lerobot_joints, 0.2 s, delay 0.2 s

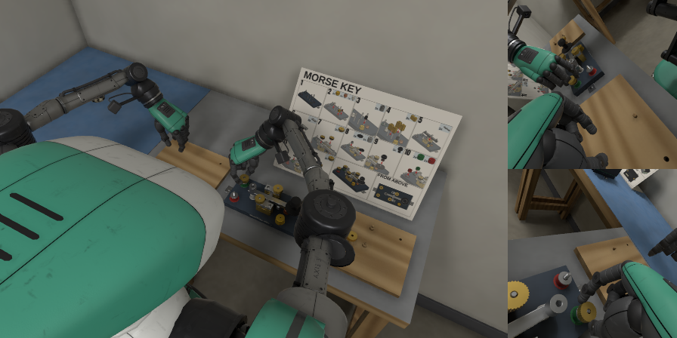R joints 84 -2 -87 38 118 -79 -87, 520 86 50, 0 0 -100, -52 85 0, 2, tips 1 35 124, 30 59 125, 7 45 69, -10 42 61, -22 41 56. L joints 86 61 -87 76 123 -79 -83, 502 301 93, 0 0 -100, 6 100 0, 15, tips 15 -25 124, 15 -68 126, 6 -43 74, -10 -40 66, -21 -39 59. Torso joints 285. Base. Camera -45 -220 849, 58 28 -77, 44 -90 1
{"right_j1.pos": 83.6, "right_j2.pos": -1.9, "right_j3.pos": -87.4, "right_j4.pos": 37.7, "right_j5.pos": 118.1, "right_j6.pos": -79.3, "right_j7.pos": -87.3, "right_grip.pos": 2, "right_thumb_x.pos": 0.8, "right_thumb_y.pos": 35.3, "right_thumb_z.pos": 123.8, "right_index_x.pos": 29.9, "right_index_y.pos": 59.0, "right_index_z.pos": 124.7, "right_middle_x.pos": 6.7, "right_middle_y.pos": 44.7, "right_middle_z.pos": 69.1, "right_ring_x.pos": -10.2, "right_ring_y.pos": 42.3, "right_ring_z.pos": 61.5, "right_little_x.pos": -21.6, "right_little_y.pos": 40.9, "right_little_z.pos": 56.0, "left_j1.pos": 85.9, "left_j2.pos": 60.8, "left_j3.pos": -86.6, "left_j4.pos": 76.2, "left_j5.pos": 123.5, "left_j6.pos": -78.7, "left_j7.pos": -83.5, "left_grip.pos": 16, "left_thumb_x.pos": 14.7, "left_thumb_y.pos": -25.4, "left_thumb_z.pos": 124.4, "left_index_x.pos": 14.9, "left_index_y.pos": -68.5, "left_index_z.pos": 125.6, "left_middle_x.pos": 6.4, "left_middle_y.pos": -43.1, "left_middle_z.pos": 74.0, "left_ring_x.pos": -10.1, "left_ring_y.pos": -40.0, "left_ring_z.pos": 65.9, "left_little_x.pos": -21.1, "left_little_y.pos": -39.5, "left_little_z.pos": 59.0, "t1.pos": 284.8, "forward.pos": 0.0, "left.pos": 0.0, "turn_left.pos": 0.0}

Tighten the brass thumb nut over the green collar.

{"right_j1.pos": 83.6, "right_j2.pos": -2.0, "right_j3.pos": -87.4, "right_j4.pos": 37.5, "right_j5.pos": 118.1, "right_j6.pos": -79.3, "right_j7.pos": -87.4, "right_grip.pos": 0, "right_thumb_x.pos": 10.7, "right_thumb_y.pos": 40.4, "right_thumb_z.pos": 123.1, "right_index_x.pos": 23.3, "right_index_y.pos": 52.7, "right_index_z.pos": 122.3, "right_middle_x.pos": 6.6, "right_middle_y.pos": 44.7, "right_middle_z.pos": 69.2, "right_ring_x.pos": -10.2, "right_ring_y.pos": 42.2, "right_ring_z.pos": 61.5, "right_little_x.pos": -21.4, "right_little_y.pos": 40.9, "right_little_z.pos": 56.1, "left_j1.pos": 85.9, "left_j2.pos": 60.7, "left_j3.pos": -86.6, "left_j4.pos": 76.2, "left_j5.pos": 123.5, "left_j6.pos": -78.7, "left_j7.pos": -83.5, "left_grip.pos": 16, "left_thumb_x.pos": 14.6, "left_thumb_y.pos": -25.2, "left_thumb_z.pos": 124.4, "left_index_x.pos": 14.7, "left_index_y.pos": -68.3, "left_index_z.pos": 125.6, "left_middle_x.pos": 6.3, "left_middle_y.pos": -43.2, "left_middle_z.pos": 74.2, "left_ring_x.pos": -10.1, "left_ring_y.pos": -39.7, "left_ring_z.pos": 65.2, "left_little_x.pos": -20.9, "left_little_y.pos": -39.5, "left_little_z.pos": 59.1, "t1.pos": 284.8, "forward.pos": 0.0, "left.pos": -0.1, "turn_left.pos": 0.0}
